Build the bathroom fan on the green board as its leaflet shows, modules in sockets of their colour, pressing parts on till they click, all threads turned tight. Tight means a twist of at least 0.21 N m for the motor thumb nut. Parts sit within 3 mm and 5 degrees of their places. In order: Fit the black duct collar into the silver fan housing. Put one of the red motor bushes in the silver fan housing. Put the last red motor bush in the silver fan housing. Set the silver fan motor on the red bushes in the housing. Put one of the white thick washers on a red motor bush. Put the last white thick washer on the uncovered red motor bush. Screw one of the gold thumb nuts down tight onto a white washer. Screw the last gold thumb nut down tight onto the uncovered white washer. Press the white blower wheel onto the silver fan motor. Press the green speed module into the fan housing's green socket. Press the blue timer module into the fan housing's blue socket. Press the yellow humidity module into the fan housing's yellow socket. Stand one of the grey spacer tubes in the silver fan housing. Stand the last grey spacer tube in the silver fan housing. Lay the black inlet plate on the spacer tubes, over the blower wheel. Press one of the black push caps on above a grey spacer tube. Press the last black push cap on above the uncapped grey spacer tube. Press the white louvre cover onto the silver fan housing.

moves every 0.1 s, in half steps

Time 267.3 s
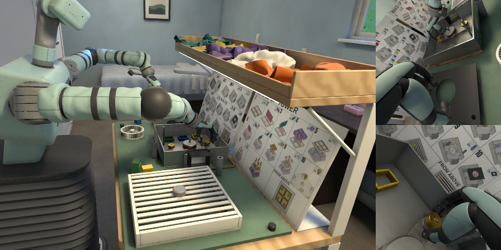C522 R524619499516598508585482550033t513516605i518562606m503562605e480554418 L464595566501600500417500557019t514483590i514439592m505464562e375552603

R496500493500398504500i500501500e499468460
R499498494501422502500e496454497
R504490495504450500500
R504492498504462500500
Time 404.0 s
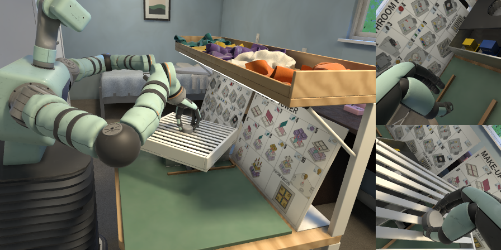C522 R503584457499600500588501548030t513519604i518561605m504562606e466563372 L481595557500600500400500499026t512480604i518442605m504442605e396558599

R504492620501556497500
R505496617501556497500
R505496617501556497500
R505500617501556497500
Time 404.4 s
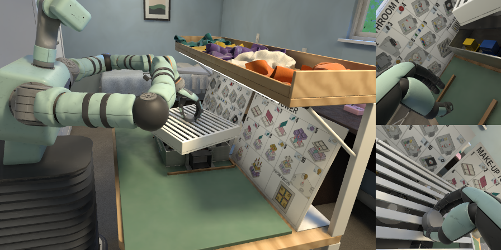C522 R505585482499600500600501507030t513519604i518561605m504562606e479555402 L481595557500600500400500499026t512480604i518442605m504442605e396558599

R504516611501554497500
R502532598501548497500
R500542565501532497500e489520591
R498544530501514497500
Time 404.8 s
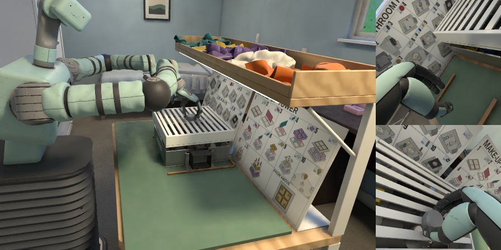C522 R507593500499600500597501477030t513519604i518561605m504562606e478551429 L480595558500600500400500499026t512480604i518442605m504442605e396558599

R497528508501504497500
R497508499
hold
hold
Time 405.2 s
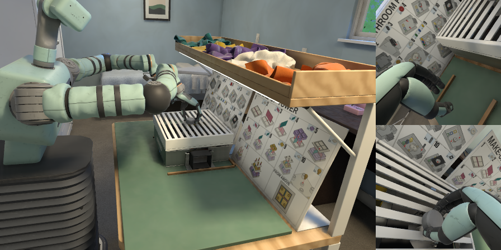C522 R507595501501600500597499476030t513519604i518561605m504562606e478554431 L480595557500600500400500499026t512480604i518442605m504442605e396558599

R496494500498500501500
R496494500494500501500
hold
hold
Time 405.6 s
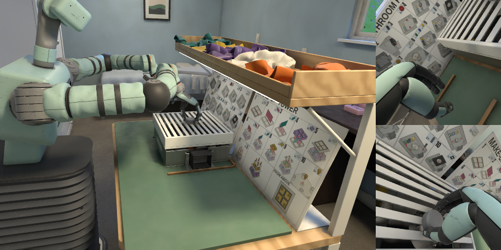C522 R506595501500600497597499476030t513519604i518561605m504562606e478553433 L480595557500600500400500499026t512480604i518442605m504442605e396558599

hold
hold
R498494496
R497494495
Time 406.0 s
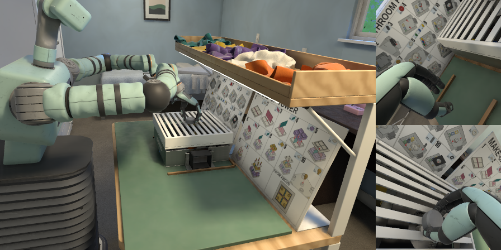C522 R506595501500600497597499476030t513519604i518561605m504562606e478553433 L480595557500600500400500499026t512480604i518442605m504442605e396558599

hold
hold
R498496496
hold
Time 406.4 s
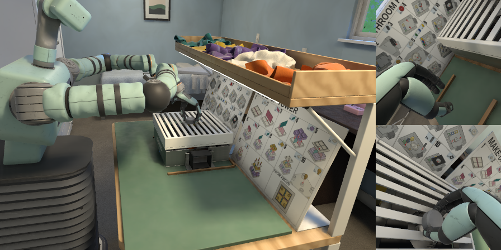C522 R506595501500600497597499476030t513519604i518561605m504562606e478553432 L480595557500600500400500499026t512480604i518442605m504442605e396558599

hold
hold
R498498496
R498500496t503534485m500485494
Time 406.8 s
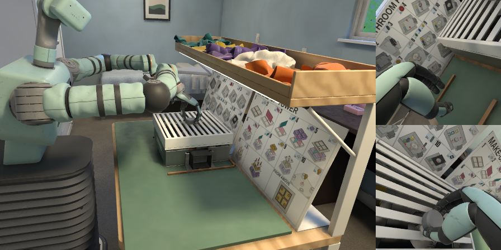C522 R506596501500600497597499476030t513519604i518561605m504562606e478553432 L480595557500600500400500499026t512480604i518442605m504442605e396558599

R498504496
R498506496
R499506498
R499506498
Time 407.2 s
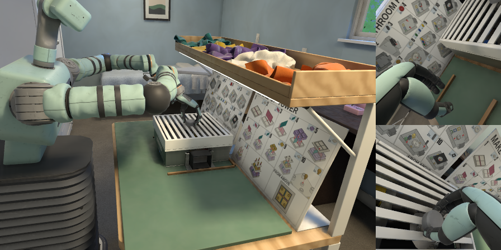C522 R507598501500600497597499476030t513519604i518561605m503562605e478554432 L480595557500600500400500499026t512480604i518442605m504442605e396558599

R496506497
R496506497
R498506496
R498508496
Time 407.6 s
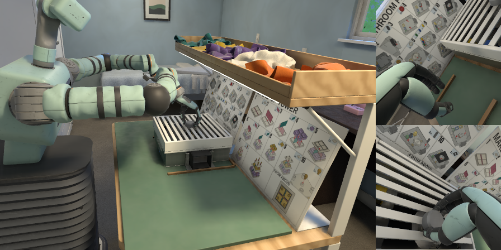C522 R506599501500600498597499476030t513519604i518561605m503562605e478556432 L480595557500600500400500499026t512480604i518442605m504442605e396558599

R498512496
R498516496501500502500
R499520498
R499524498t504535485m501487496
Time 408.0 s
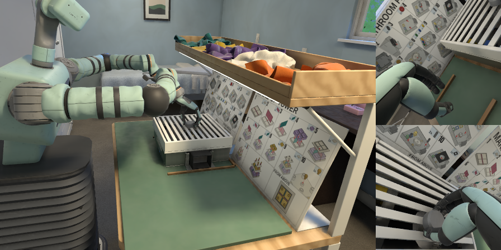C522 R506600501500600498597499476029t512519604i518561605m503562605e478556432 L480595557500600500400500499026t512480604i518442605m504442605e396558599

R498526496
R498526496
hold
hold
R498520496t502519495i499488498m500493499
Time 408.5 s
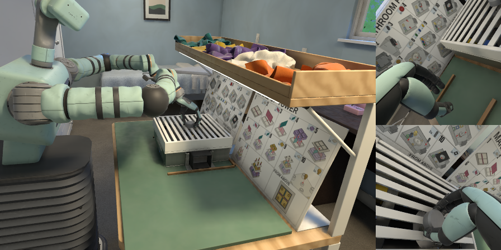C522 R506600501501600498597499476030t512519604i518561605m503562605e478557432 L480595557500600500400500499026t512480604i518442605m504442605e396558599

R498514496t499500500i500499500m500499500
R498508496t500499500i500501500m500501500
R498502496t500499500i500502500m500502500
R496496497t500499500i500502500m500502500
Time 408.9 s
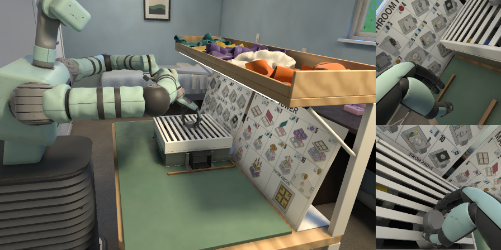C522 R507600501500600498597500476034t512516604i518562605m503564605e478556432 L481595557500600500400500499026t512480604i518442605m504442605e396558599

R496488497t500498500i500503500m500503500
R498476496t500494500i500506500m500504500
R495466494t501495500i500505500
R481468481502492499500t501498500i500501500m501501500
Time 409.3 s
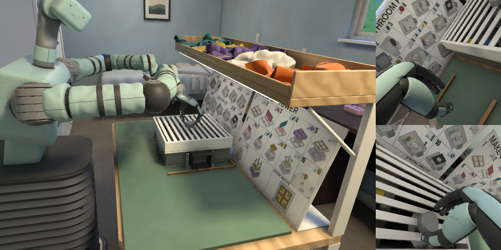C522 R506596500500600498597500476043t512512604i518567605m503567605e478553432 L480595557500600500400500499026t512480604i518442605m504442605e396558599

R469472466502482499500i500498500m501498500
R455466449500472500500
R445460438501466502500e508494419
R441458434501464502500e503498415
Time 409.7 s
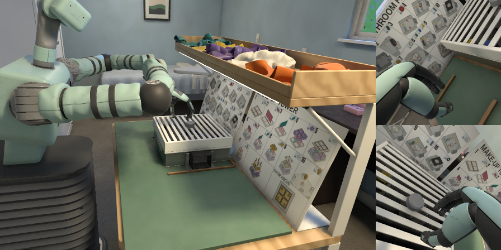C522 R496588489501600500600499499041t513512604i518566605m504566605e480550417 L480595557500600500400500499026t512480604i518442605m504442605e396558599

R442458436501464502500
R453466448499470503500
R466476461499478503500t500501500
R480486479
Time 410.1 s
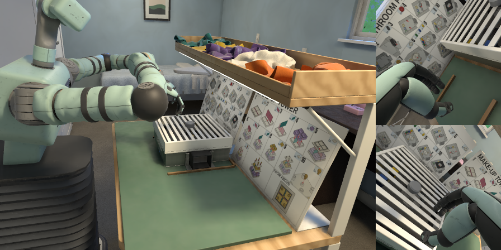C522 R487582479501600501598499519040t513513604i518565605m504565605e478548403 L480595557500600500400500499026t512480604i518442605m504442605e396558599

hold
R499496498498500501500
hold
hold
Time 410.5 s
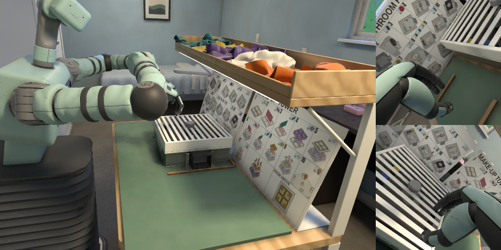C522 R487581479500600500598500519040t513513604i518565605m504565605e478548402 L480595557500600500400500499026t512480604i518442605m504442605e396558599

hold
hold
R497498499
hold
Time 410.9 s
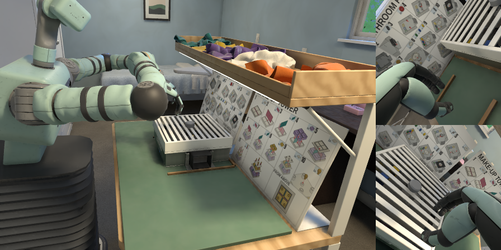C522 R486582479500600500598500519040t513513604i518565605m504565605e478548402 L480595557500600500400500499026t512480604i518442605m504442605e396558599

hold
hold
hold
hold
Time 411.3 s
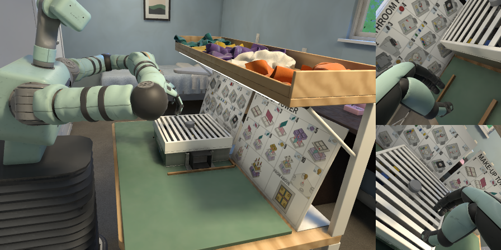C522 R486582479500600500598500519040t513513604i518565605m504565605e478548402 L480595557500600500400500499026t512480604i518442605m504442605e396558599

done
